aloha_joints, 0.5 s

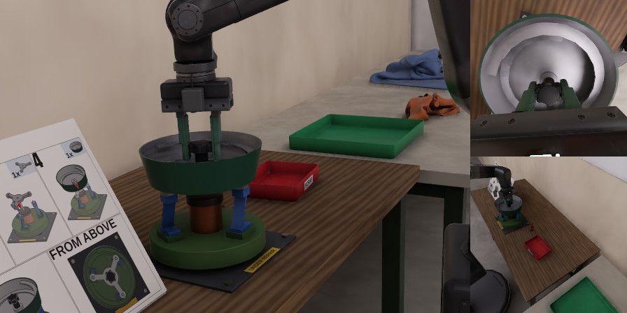R joints -18 31 78 0 71 -82, 560 98 182, 0 0 -100, -98 -18 0, 39. Torso joints 418. Base. Camera 173 1063 465, 31 -91 -27, -95 -31 -6
[-0.321, 0.547, 1.359, 0.002, 1.236, -1.429, 0.35, 0.418, 0.000, 0.000, 0.000]

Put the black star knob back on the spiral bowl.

[-0.321, 0.550, 1.359, 0.002, 1.232, -0.308, 0.26, 0.417, 0.000, 0.000, 0.000]
